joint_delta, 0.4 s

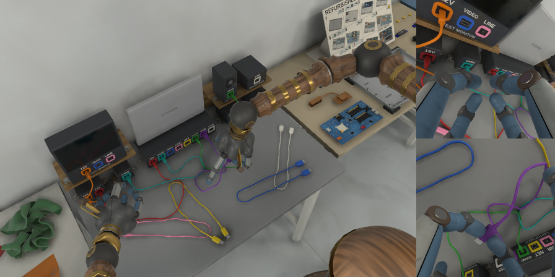R joints 15 82 -100 96 71 -77 68, 668 92 107, 16 4 -99, 95 26 17, 11, tips 0 -15 162, 116 0 176, 0 16 162, -117 0 177. L joints 82 89 -122 99 24 13 -131, 742 474 157, 78 -48 -41, 31 -27 91, 25, tips 0 22 179, 22 0 179, 0 -22 179, -22 0 179. Torso joints 352. Base. Camera 87 520 1184, 52 -31 -80, -56 -83 -5

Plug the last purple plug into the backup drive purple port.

R612517444692252601545489t500510493i500500500m500484488r501500501 L469491501547540518556499t500500500i500500500m500500500r500500499 T498 B500500500
